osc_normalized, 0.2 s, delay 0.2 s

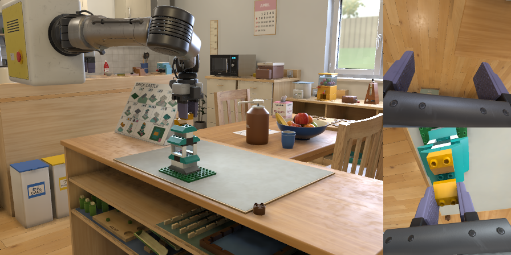R 340 -377 216, 0 0 -100, 100 6 0, 30. L 372 525 334, 0 0 -100, 0 -100 0, 94. Base. Camera -397 -1330 413, 61 77 -20, 78 -62 -1

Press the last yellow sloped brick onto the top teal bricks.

[0.000, -0.002, -0.034, 0.000, 0.000, 0.000, 0.61, 0.000, 0.000, 0.000, 0.000, 0.000, 0.000, -1.00, 0.000, 0.000, 0.000]
